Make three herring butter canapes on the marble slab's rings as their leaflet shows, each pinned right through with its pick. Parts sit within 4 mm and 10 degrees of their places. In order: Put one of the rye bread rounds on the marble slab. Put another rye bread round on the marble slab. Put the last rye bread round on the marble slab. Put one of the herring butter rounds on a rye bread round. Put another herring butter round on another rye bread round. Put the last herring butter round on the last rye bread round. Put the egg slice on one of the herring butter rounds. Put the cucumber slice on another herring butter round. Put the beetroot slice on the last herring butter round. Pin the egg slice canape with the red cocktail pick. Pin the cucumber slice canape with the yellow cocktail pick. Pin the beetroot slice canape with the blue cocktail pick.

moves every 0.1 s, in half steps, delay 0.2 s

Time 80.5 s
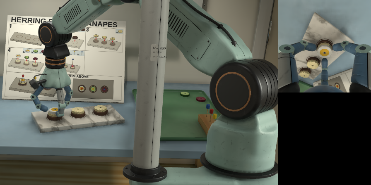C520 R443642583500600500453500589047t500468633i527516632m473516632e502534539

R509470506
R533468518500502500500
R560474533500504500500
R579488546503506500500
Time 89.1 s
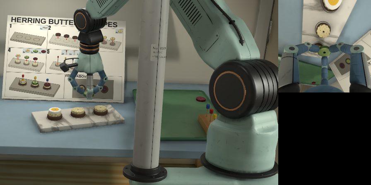C520 R465630596499600510481490598028t500477632i519510633m481511633e517519540

hold
R497500500
R500500500
hold
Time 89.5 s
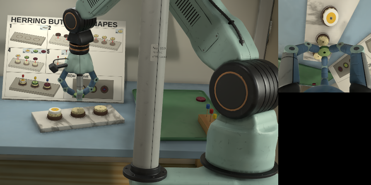C520 R459630591499600510481490598028t500477632i519510633m481511633e514519537

R500506500
R499516498
R499528498
R499536498
R500534497
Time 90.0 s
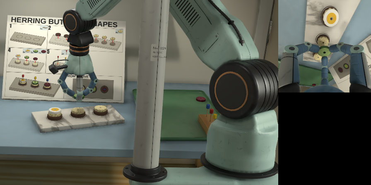C520 R459632591499600510481490598028t500477632i519510633m481511633e513520537

R500524497
R502520499
R500514500
R498508501
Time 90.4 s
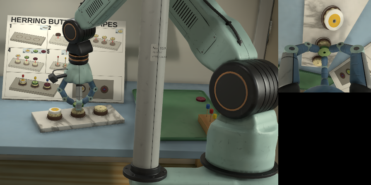C520 R459639591499600510481491598028t500477632i519510633m481511633e511524539

hold
R500502500
hold
hold
